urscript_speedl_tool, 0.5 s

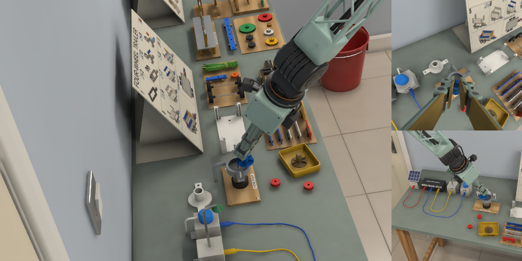R -23 1057 1228, -41 87 28, 57 0 82, 13. Camera 1196, -9 62 78, 99 14 0

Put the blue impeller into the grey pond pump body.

speedl(in_tool([0.026, -0.002, 0.029, 0.00, 0.00, -0.02]), a=5)
rq_move(255)
